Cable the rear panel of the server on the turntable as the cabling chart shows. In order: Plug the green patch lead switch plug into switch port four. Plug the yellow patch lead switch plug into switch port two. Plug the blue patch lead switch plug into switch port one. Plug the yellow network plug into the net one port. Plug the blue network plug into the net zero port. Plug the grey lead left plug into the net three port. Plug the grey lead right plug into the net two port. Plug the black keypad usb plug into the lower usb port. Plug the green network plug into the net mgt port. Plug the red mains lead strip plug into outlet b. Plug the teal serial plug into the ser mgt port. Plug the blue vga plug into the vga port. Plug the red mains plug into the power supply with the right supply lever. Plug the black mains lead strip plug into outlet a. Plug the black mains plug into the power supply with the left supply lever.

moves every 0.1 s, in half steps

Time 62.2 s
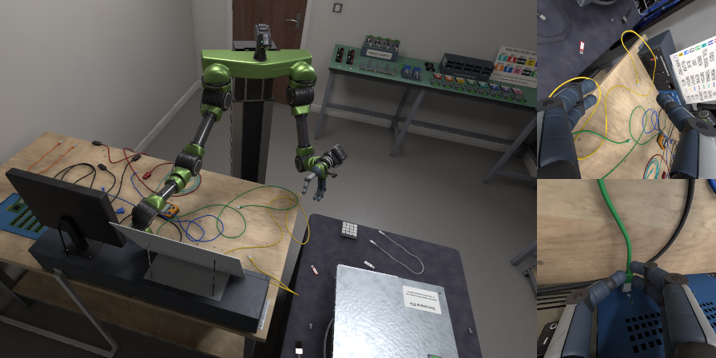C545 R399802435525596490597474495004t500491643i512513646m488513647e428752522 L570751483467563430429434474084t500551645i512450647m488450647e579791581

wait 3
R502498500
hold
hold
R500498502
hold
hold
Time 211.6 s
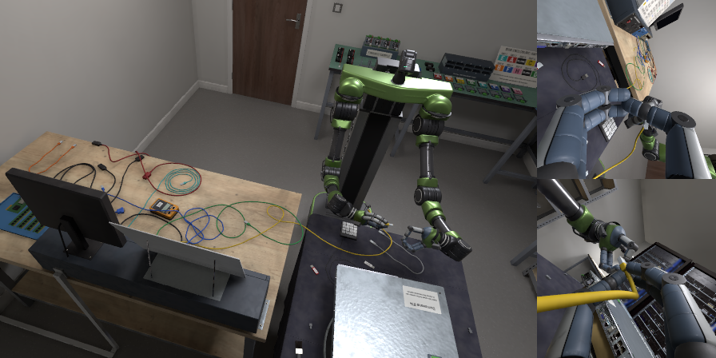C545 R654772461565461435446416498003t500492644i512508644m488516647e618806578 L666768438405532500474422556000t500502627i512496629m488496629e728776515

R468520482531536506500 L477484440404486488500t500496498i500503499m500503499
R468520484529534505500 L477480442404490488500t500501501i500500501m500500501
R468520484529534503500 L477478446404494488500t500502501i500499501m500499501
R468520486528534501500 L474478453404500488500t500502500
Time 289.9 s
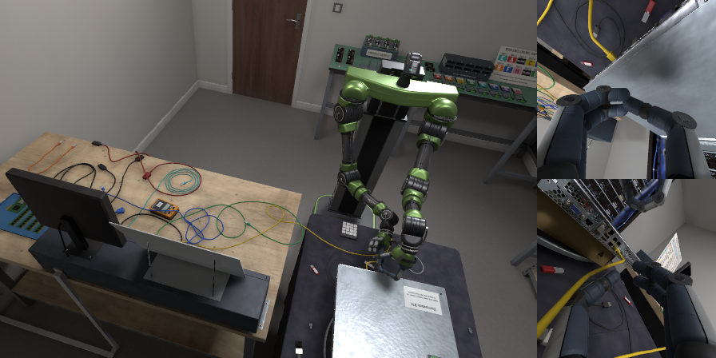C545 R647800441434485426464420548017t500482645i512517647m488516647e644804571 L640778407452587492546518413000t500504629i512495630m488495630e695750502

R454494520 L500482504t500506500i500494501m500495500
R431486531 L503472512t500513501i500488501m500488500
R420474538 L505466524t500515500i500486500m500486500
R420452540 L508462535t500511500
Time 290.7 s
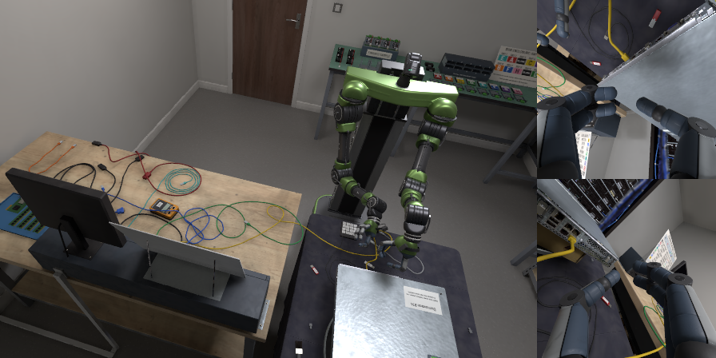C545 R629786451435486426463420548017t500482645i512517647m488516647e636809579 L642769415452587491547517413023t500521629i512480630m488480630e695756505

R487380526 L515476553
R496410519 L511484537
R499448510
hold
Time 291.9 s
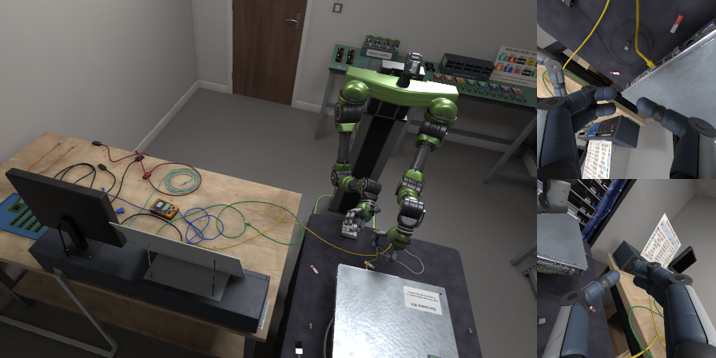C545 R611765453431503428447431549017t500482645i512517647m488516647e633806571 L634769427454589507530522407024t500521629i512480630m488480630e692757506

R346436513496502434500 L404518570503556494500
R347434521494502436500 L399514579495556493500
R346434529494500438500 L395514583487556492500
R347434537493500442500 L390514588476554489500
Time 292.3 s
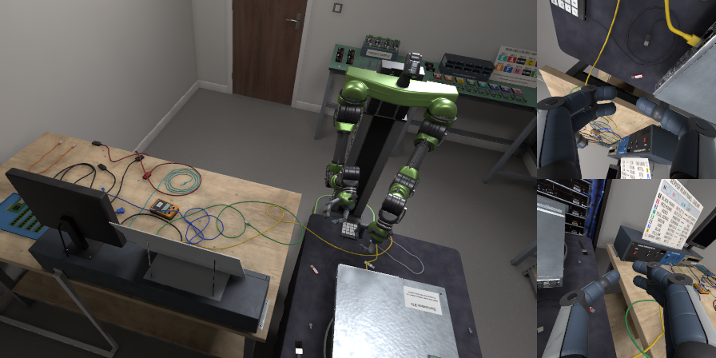C545 R587756456435525428427455551017t500482645i512517647m488516647e621801561 L618772439463591517502519402024t500521629i512480630m488480630e685754510

R348436543493500444500 L386516591468554488500
R349438551493500446500 L381518595460552485500
R352442557496500448500 L377520598453548480500
R355444564496500450500 L373524600444546475500
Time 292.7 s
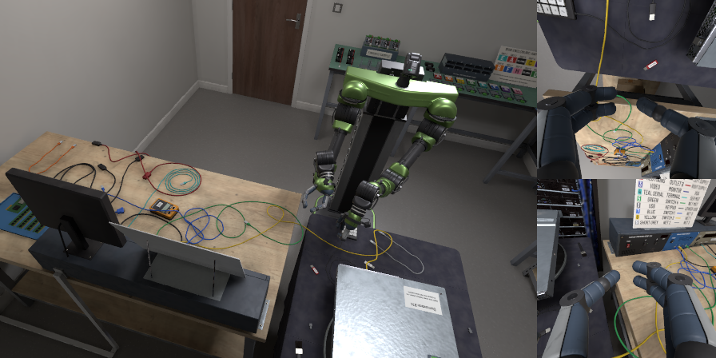C545 R563747463444541427417480552017t500482645i512517647m488516647e603794556 L599775453475597506475499403024t500521629i512480630m488480630e674758520

R363448567496500452500 L375524600438542473500
R391456560495500462500 L396520585445534477500
R421468546497500472500 L422512566455524481500
R457480527 L457504540472514489500
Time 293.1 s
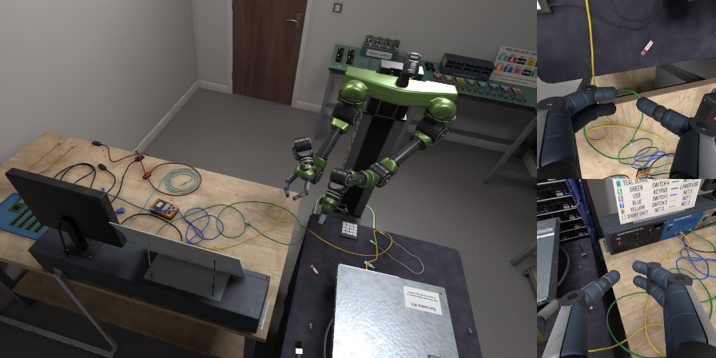C545 R545741472454550426415498552017t500482645i512517647m488516647e586787557 L583778465487597481457477413024t500521629i512480630m488480630e665762534

L480502521
hold
hold
hold
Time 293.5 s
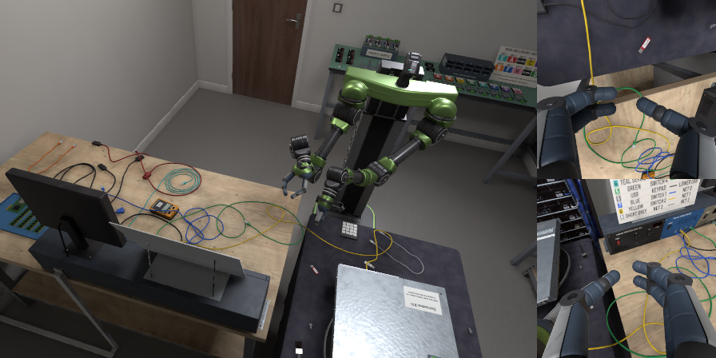C545 R544741473455550426415500552017t500482645i512517647m488516647e583786558 L581779466488597478454475415024t500521629i512480630m488480630e663763537

hold
L502498502 B500498500
B501494500
B501489500
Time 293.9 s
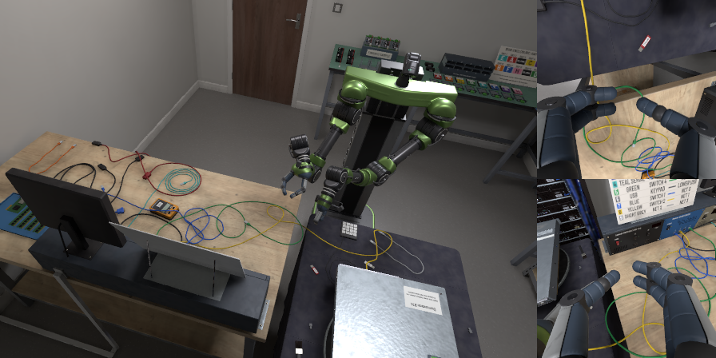C545 R543740473454550426415499552017t500482645i512517647m488516647e582786558 L580779466487597478455474415024t500521629i512480630m488480630e662763537

B501485500
B502480500
B503476500
B503472500
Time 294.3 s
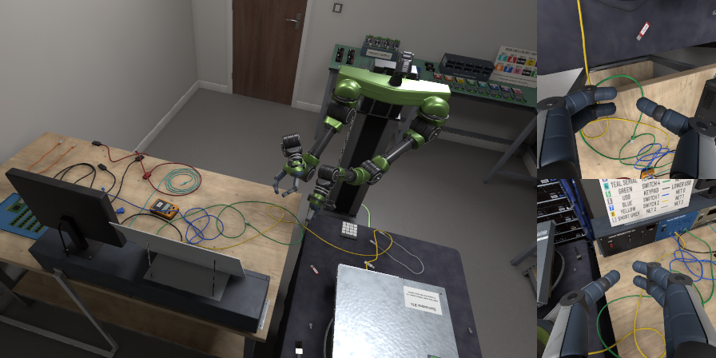C545 R533741475455550426415500552017t500482645i512517647m488516647e574786559 L570779468487597478454474415024t500521629i512480630m488480630e654763538

R502498502 B503468501
B503464501
B504460500
B504457500
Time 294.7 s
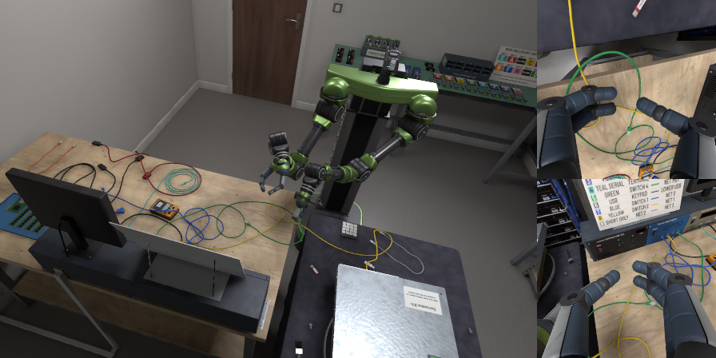C545 R518740477455550426415500552017t500482645i512517647m488516647e559786561 L555779470487597478455474415024t500521629i512480630m488480630e639763541

B504453500
B505450500
B505447500
B505445500
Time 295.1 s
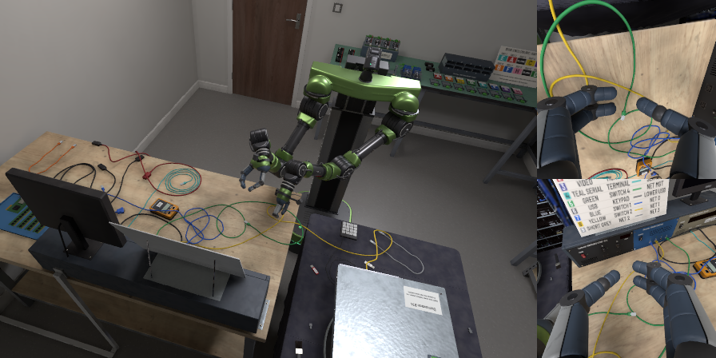C545 R496741480455550426415500552017t500482645i512517647m488516647e538786564 L533779473488597478455475415024t500521629i512480630m488480630e618763544

B506442500
B506440501
B506438501
B506436500
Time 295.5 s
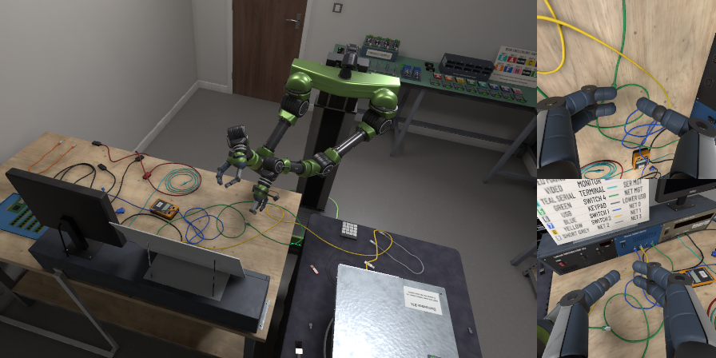C545 R470741484455550426415500552017t500482645i512517647m488516647e513786568 L508779477488597478455475415024t500521629i512480630m488480630e593763548

B506435500
B506434500
B507433500
B507432500
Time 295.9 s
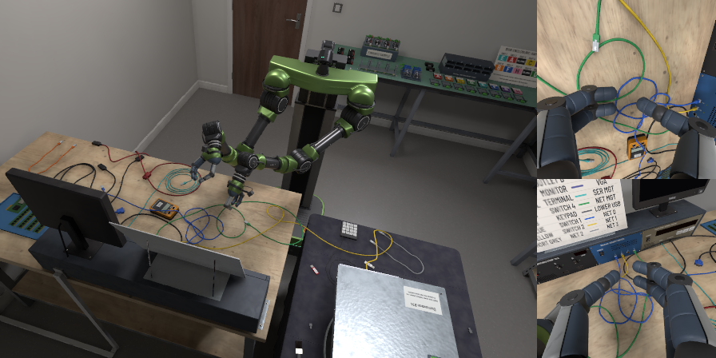C545 R442740488455550426415500552017t500482645i512517647m488516647e485786572 L479779481488597478455474415024t500521629i512480630m488480630e565763552

B507432501
B506432501
B506433500
B506434500
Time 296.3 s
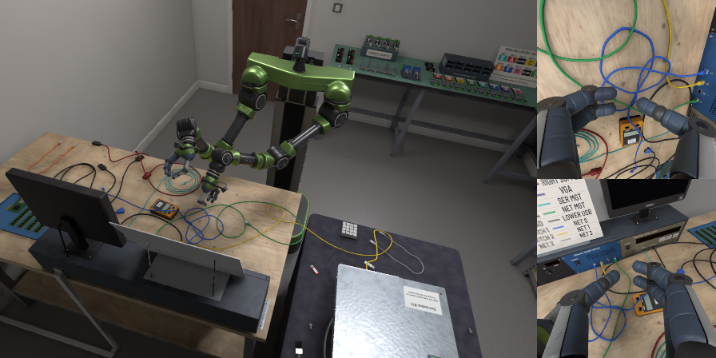C545 R413741492455550426415500552017t500482645i512517647m488516647e456786576 L450779485488597478455475414024t500521629i512480630m488480630e536763556

B507435500
B506435501
B506437500
B506439500
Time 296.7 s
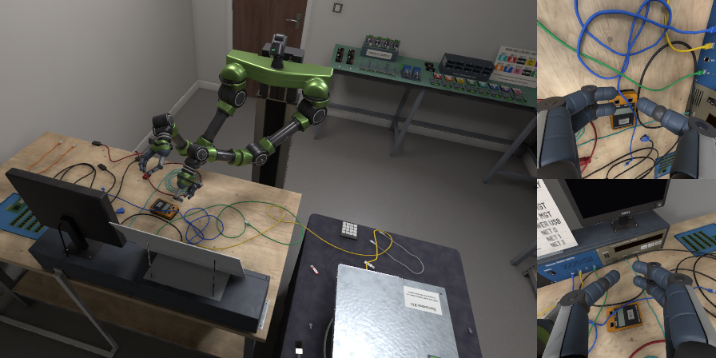C545 R386741496455550426415500552017t500482645i512517647m488516647e428786580 L423779489488597478455475414024t500521629i512480630m488480630e508763560

B506441500
B505444501
B505447500
B505449500
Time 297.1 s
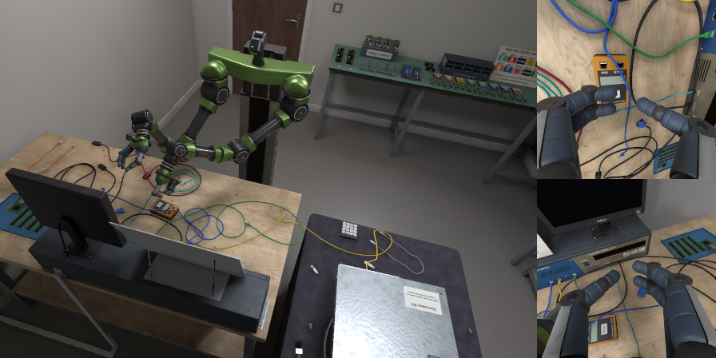C545 R362741499455550426414500552017t500482645i512517647m488516647e404786584 L399779492488597478455475414024t500521629i512480630m488480630e484763564

B505452500
B504456501
B504459500
B504462500
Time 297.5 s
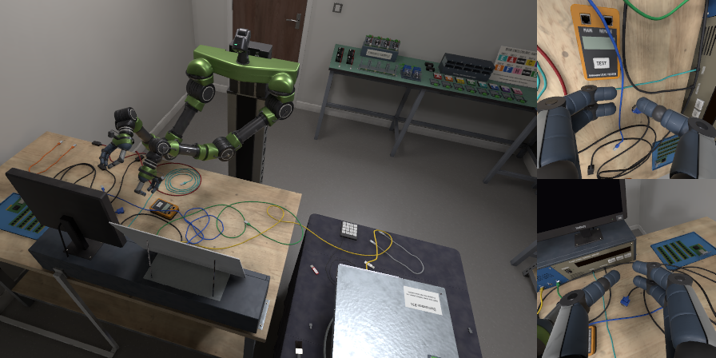C545 R344741502455550426414500552017t500482645i512517647m488516647e385786586 L381779495488597478455475414024t500521629i512480630m488480630e465763566

B503467500
B502471500
B502475500
B502479500
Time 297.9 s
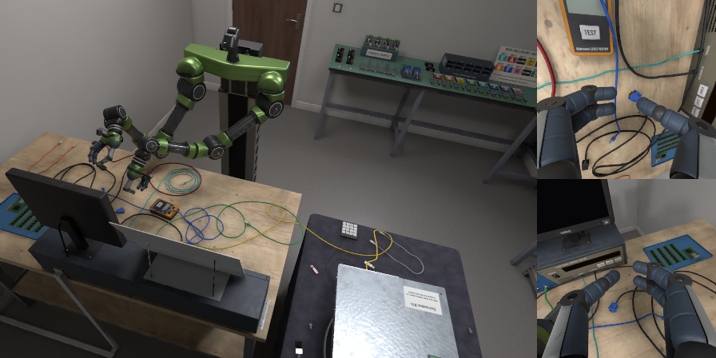C545 R332741504455550426414500552017t500482645i512517647m488516647e372786588 L369779497488597478455475414024t500521629i512480630m488480630e452763568

B502483500
B502488500
B501492501
hold
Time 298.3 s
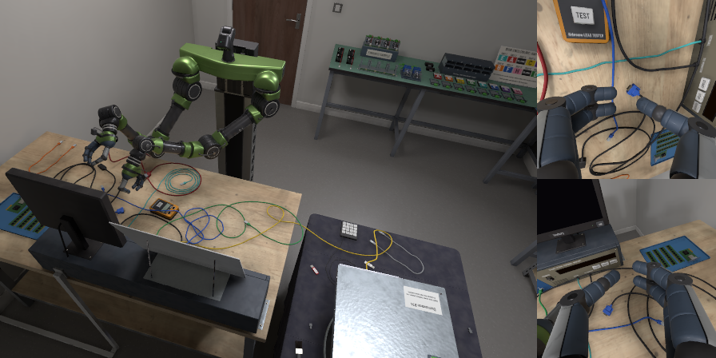C545 R327741504455550426414500552017t500482645i512517647m488516647e366786589 L364779497488597478455475414024t500521629i512480630m488480630e446763569

hold
hold
hold
hold
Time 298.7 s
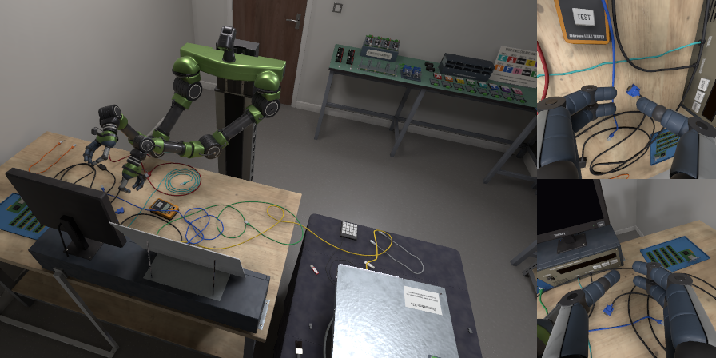C545 R327740504455550426414500552017t500482645i512517647m488516647e366786589 L365779497488597478455475414024t500521629i512480630m488480630e446763569

L495556507
L489602511498502500500
L492604513
L497566508
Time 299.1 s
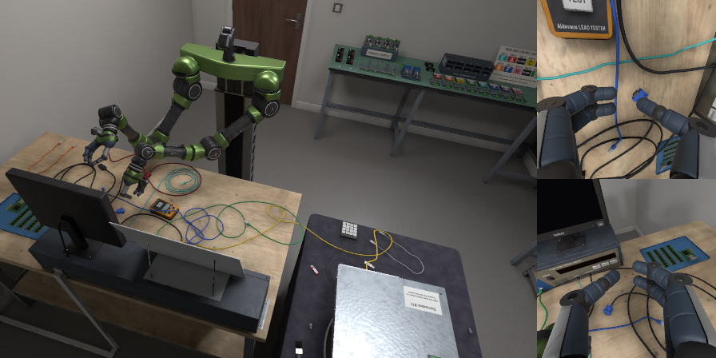C545 R327741504455550426414500552017t500482645i512517647m488516647e366786589 L363792498488597477455474415024t500521629i512480630m488480630e448767571

hold
hold
L502500502500500500500
hold
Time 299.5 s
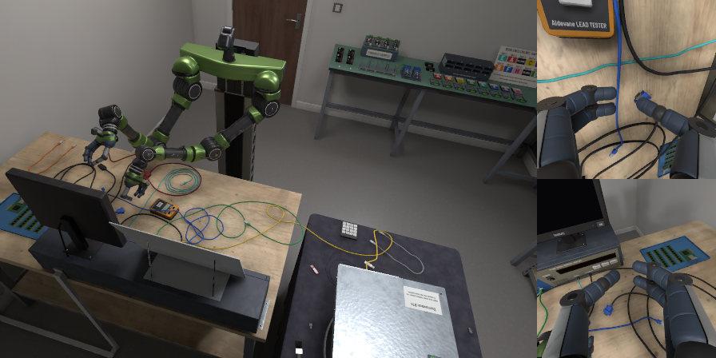C545 R327741504455550426414500552017t500482645i512517647m488516647e366786589 L363794499488597477454474415024t500521629i512480630m488480630e448768572

hold
Lt500497505i500506502m500506502
Lt500494504
Lt500494504i500506502m500506502
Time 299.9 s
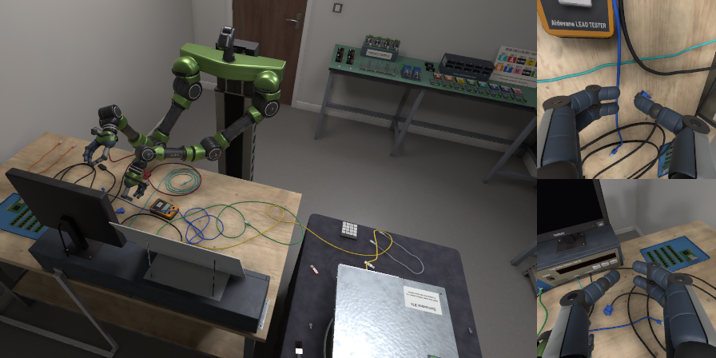C545 R327741504455550426414500552017t500482645i512517647m488516647e366786589 L363794499488597477454474415015t500517633i512485632m488485632e448768571

Lt500494504i500506502m500506502
Lt500495504i500506502m500506502
Lt500499504i500505502m500505502
Lt500503505i500502503m500502503
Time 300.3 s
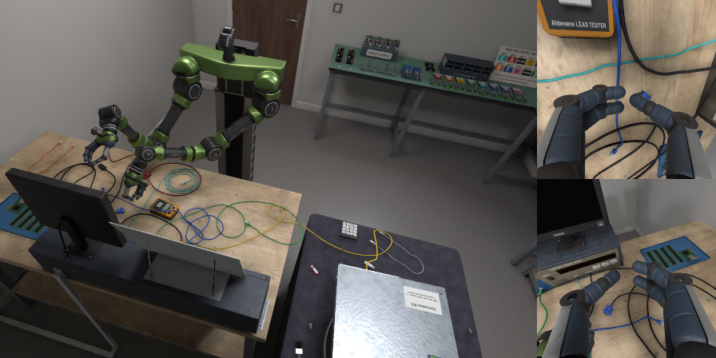C545 R327741504455550426414500552017t500482645i512517647m488516647e366786589 L363794499488597477454474415005t500513638i512491635m488491635e448768571

Lt500505505i500499503m500499503
Lt500506505i500497504m500497504
Lt500506505i500497504m500497504
Li500497503m500497503
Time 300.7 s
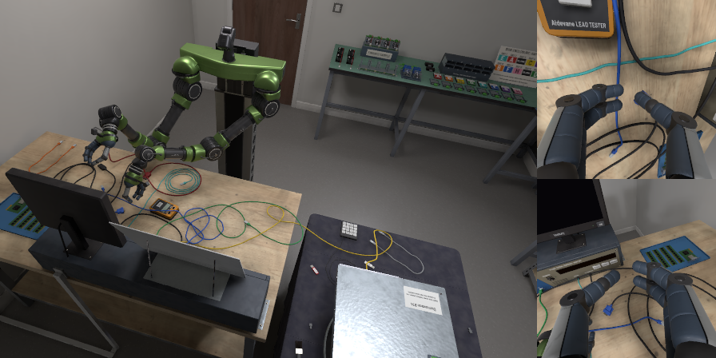C545 R327741504455550426414500552017t500482645i512517647m488516647e366786589 L363794499488597477454474415016t500521645i512487640m488487640e448768571

Li500496503m500496503
Lt500501500i500496503m500496503
Li500496503m500496503
Li500497503m500496503
Li500496503m500496503
L504498501
hold
L506498501i500499501m500499501
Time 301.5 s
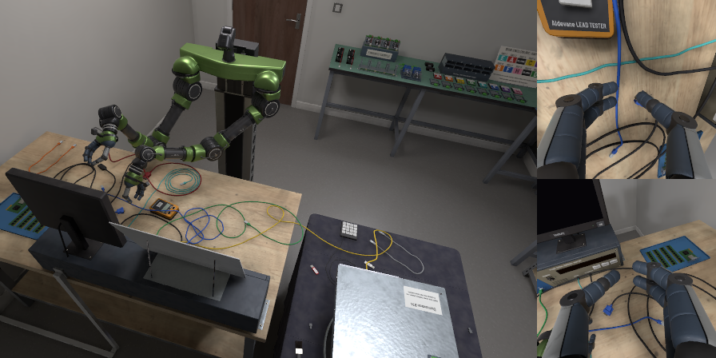C545 R327741504455550426414500552017t500482645i512517647m488516647e366786589 L363794499488597477454474415026t500522645i512480646m488479646e448768571

hold
hold
hold
L504512500506500497500
L508528499511498493500
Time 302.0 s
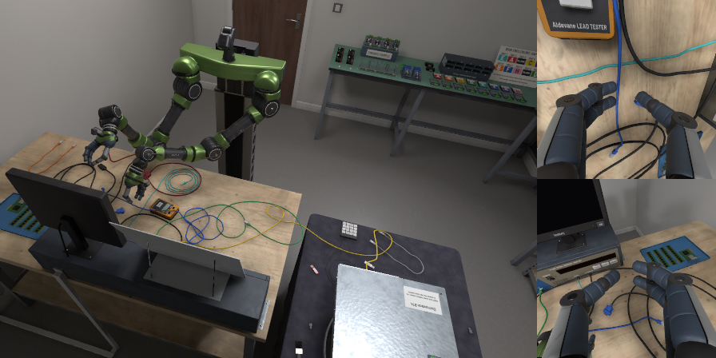C545 R327741504455550426414500552017t500482645i512517647m488516647e366786589 L363794499488597478454475415026t500522645i512479647m488479647e448768571

L510540499517498490500
L512544499519498490500
L510540499
L506534501
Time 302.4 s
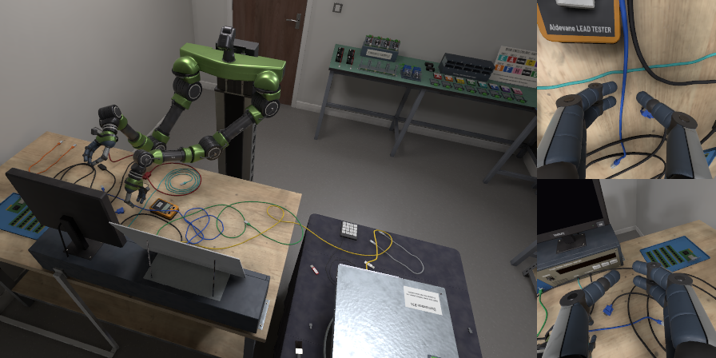C545 R327741504455550426414500552017t500482645i512517647m488516647e366786589 L365801498493599486454485412026t500522645i512479647m488479647e447764569

L504528503
L502520504
hold
hold
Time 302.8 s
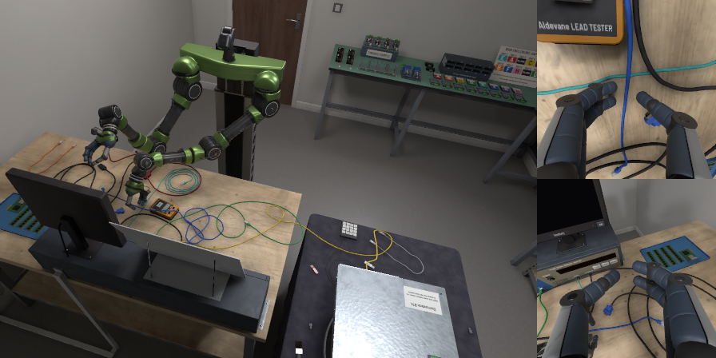C545 R327741504455550426414500552017t500482645i512517647m488516647e366786589 L365805498494599488454486412026t500522645i512479647m488479647e448765569

hold
hold
L504498501t500491500i500508500m500508500
Lt500489500i500509499m500510499
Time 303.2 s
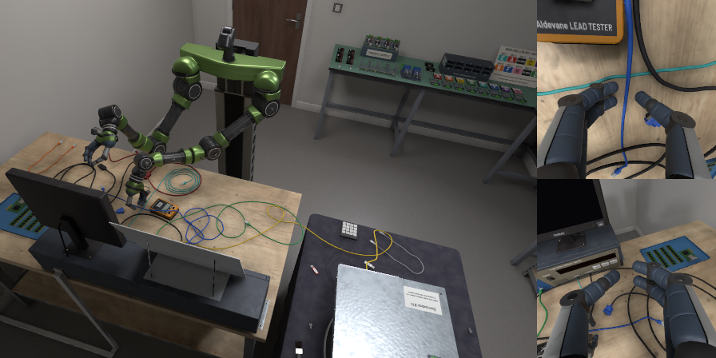C545 R327741504455550426414500552017t500482645i512517647m488516647e366786589 L365805498494599487454486412019t500518646i512482647m488482647e448765569

Lt500489500i500510499m500510499
Lt500490499i500510498m500511498
Li500509498
hold
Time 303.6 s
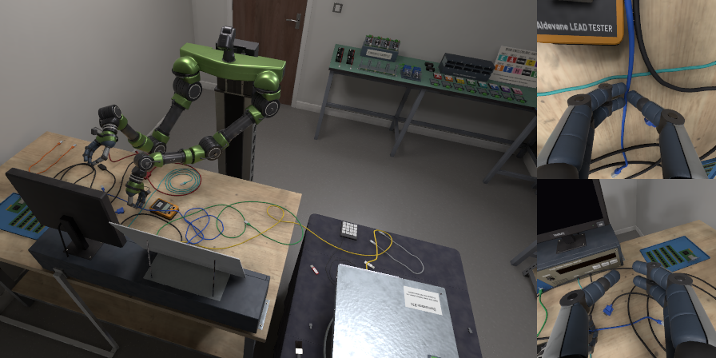C545 R327741504455550426414500552017t500482645i512517647m488516647e366786589 L365805498494599487454486412000t500509646i512492646m488492646e448765569

L502498502
hold
hold
Lt500491495i500509495m500508495
Lt500486492i500511494m500510494
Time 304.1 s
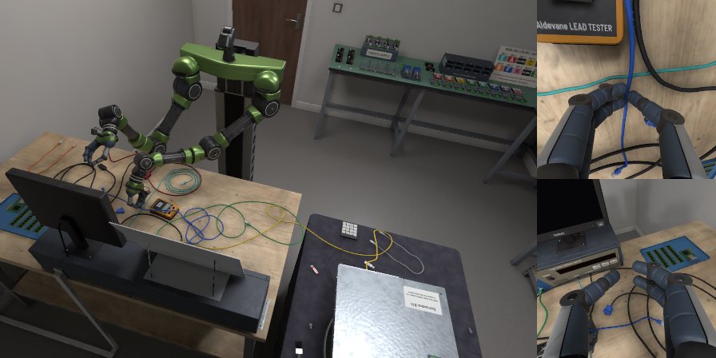C545 R327741504455550426414500552017t500482645i512517647m488516647e366786589 L365805498494599487454486412000t500508645i512492645m488493645e448765569

Li500511494m500510494
Li500511494m500510494
Lm500510494
Li500512494m500511494
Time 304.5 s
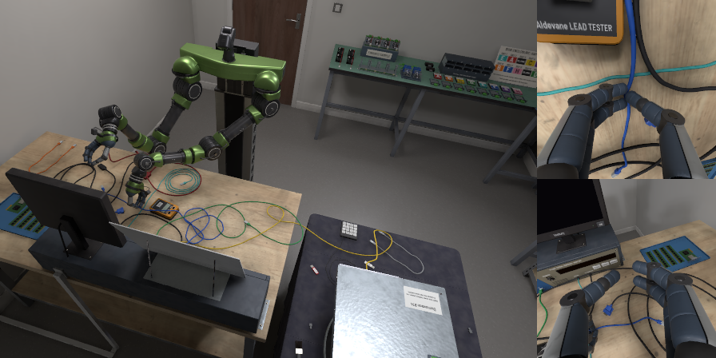C545 R327741504455550426414500552017t500482645i512517647m488516647e366786589 L365805498494599487454486412000t500507644i512493644m488495644e448765569

hold
Lm500511494
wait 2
L506490501
L510482499
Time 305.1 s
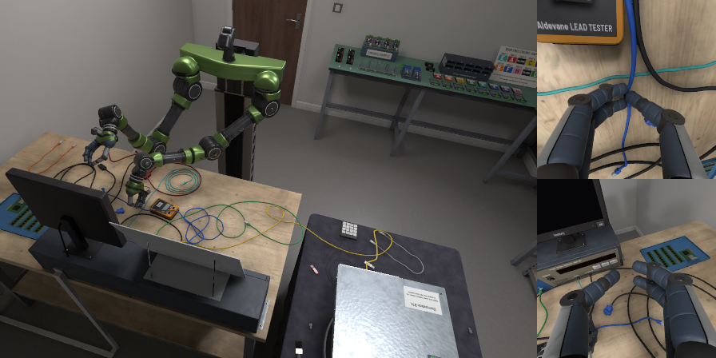C545 R327741504455550426414500552017t500482645i512517647m488516647e366786589 L365805498494599487454486412000t500507644i512493644m488495643e448765569

L518470498
L526462495
L537456491
L547454488
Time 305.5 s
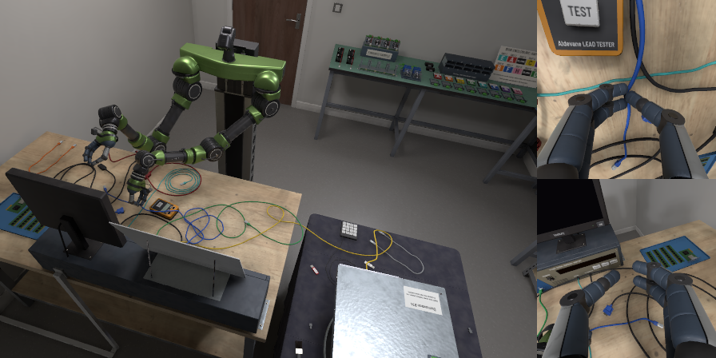C545 R327741504455550426414500552017t500482645i512517647m488516647e366786589 L368800497494599487454486412000t500507644i512493644m488495643e449767568

L559458485
L567464484i500511494
L574472481
L578480478
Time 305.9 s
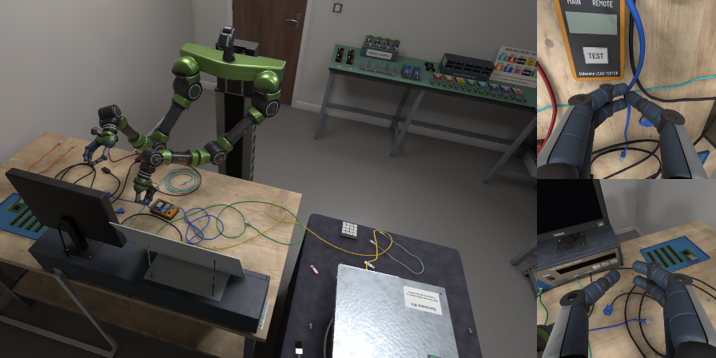C545 R327741504455550426414500552017t500482645i512517647m488516647e366786589 L379794494494599487454486412000t500507644i512494644m488495643e454771567

L578488478i500511494
L580494478
L580498480
L580500480
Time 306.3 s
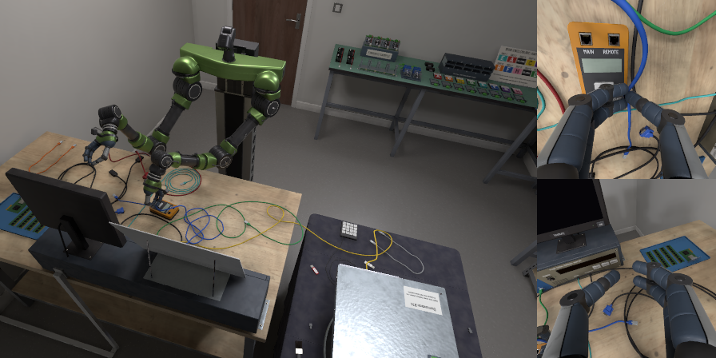C545 R327741504455550426414500552017t500482645i512517647m488516647e366786589 L391793491493599487454486412000t500507644i512494644m488495643e460777566

L578502480
L574502481m500511494
L566504482
L559502485i500511494
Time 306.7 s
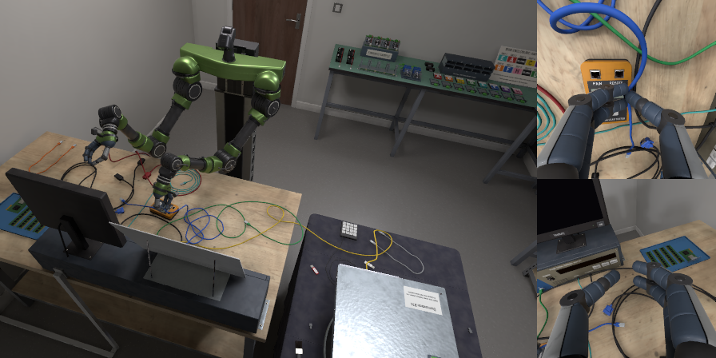C545 R327741504455550426414500552017t500482645i512517647m488516647e366786589 L402794487494599487454486412000t500507644i512494644m488495643e466782565

L541502491
hold
hold
hold
hold
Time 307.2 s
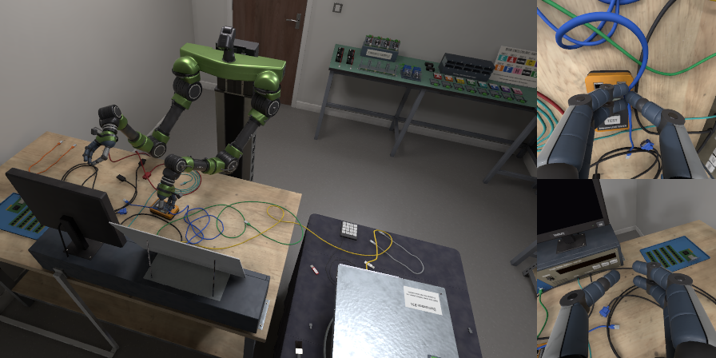C545 R327741504455550426414500552017t500482645i512517647m488516647e366786589 L405794487494599487454486412000t500507644i512494644m488495643e469784564

R484506520501504492500t500503500i500496500m500496500
R463516541504510481500t500504500i500495500m500495500
R436528572506522463500t500504500i500495500m500495500
R419536595507532445500t500504500i500495500m500495500 L502496502
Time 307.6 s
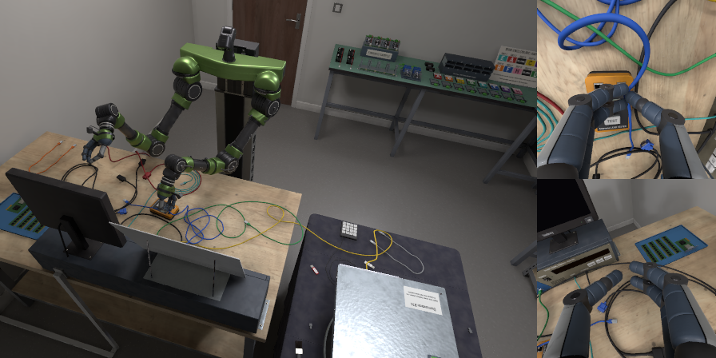C545 R321744511457557430419508557008t500486645i512512647m488511647e363786592 L405794486494599487454486412000t500507644i512494644m488495643e469784564

R410542618506540433500t500504500i500495500m500495500
R414542634503546427500t500504500i500495500m500495500
R436538647495552424500t500504500i500495500m500495500
R466530649487556425500t500504500i500496500
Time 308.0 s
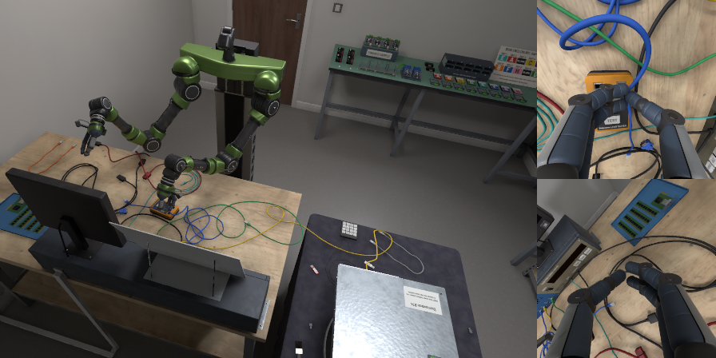C545 R308751532467573440444536575000t500491645i512506647m488506647e356788603 L405794486494599487454486412000t500507644i512494644m488495643e469783564

R528522611478552436500t500502500i500499500m500499500
R586518558472546451500t500507497i500493497m500493497
R630522496474532469500t500517490i500485492m500485492
R647530454480520482500t500526482i500478487m500477487
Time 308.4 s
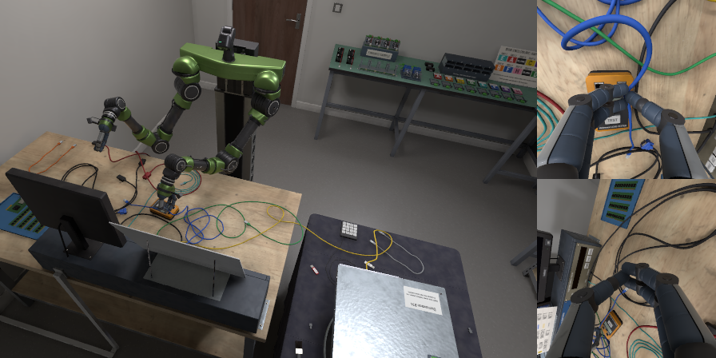C545 R320755540472573437475557578000t500497643i512501645m488501645e364798612 L405794487494599487454486412000t500507644i512494644m488495643e469783564

R648542429487508490500t500520488i500483491m500483491
R643554422493500491500t500512494i500489495m500489495
R636568423501496492500t500504498i500496498m500496498
R630582424507492489500t500499501i500501500m500501500
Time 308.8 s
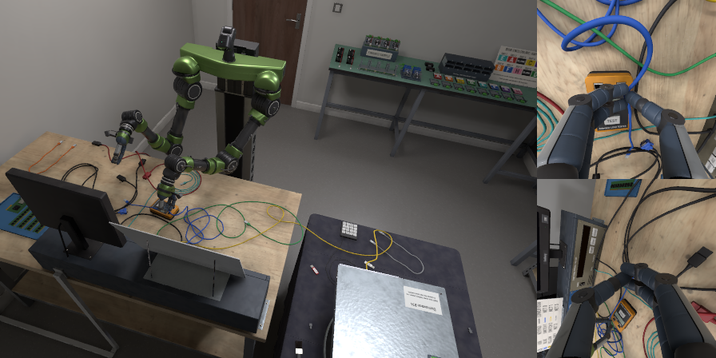C545 R342764528475572436479561576000t500498642i512501645m488501645e382806612 L405794486494599487454486412000t500507644i512494644m488495643e469783564

R626594428513490488500t500495502i500503501m500503501
R621604433515488488500
R606606445517490490500i500502501
R585604457515492492500
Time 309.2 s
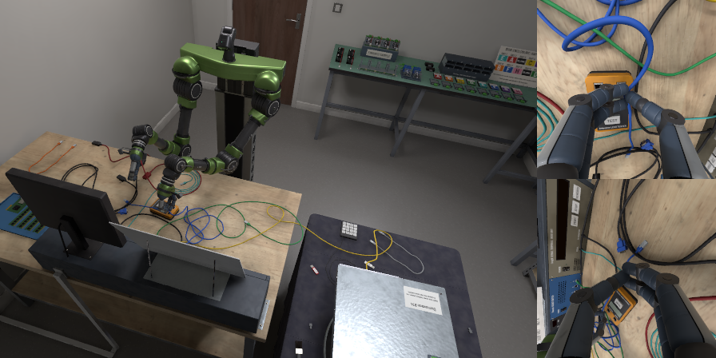C545 R360780517483579441479556580000t500496643i512503646m488502646e393809615 L405794486494599487454486412000t500507644i512494644m488495643e469783564

R557590473509494495500
R533574488m500502501
R514548496502498498500
hold
